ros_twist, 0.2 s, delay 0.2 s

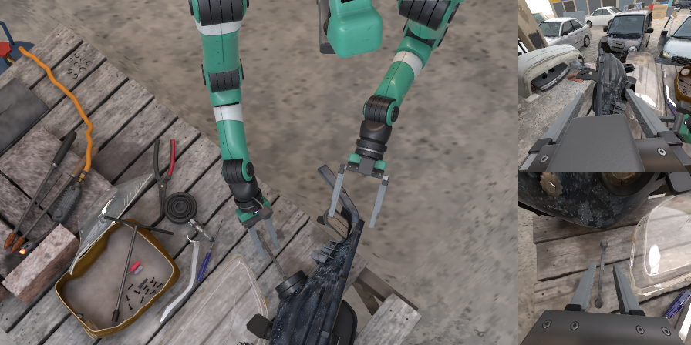R 299 -91 830, 56 32 -77, 50 -87 0, 32. L 304 89 1083, 88 -25 -41, -28 -96 0, 80. Base. Camera 819 -130 2559, -39 1 -92, 0 100 1

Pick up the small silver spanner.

right_twist: {linear: {x: 0.002, y: 0.005, z: -0.038}, angular: {x: 0.00, y: 0.00, z: 0.00}}
right_gripper: {position: 0.032}
left_twist: {linear: {x: 0.000, y: 0.000, z: 0.000}, angular: {x: 0.00, y: 0.00, z: 0.00}}
left_gripper: {position: 0.080}
cmd_vel: {linear: {x: 0.000, y: 0.000}, angular: {z: 0.00}}
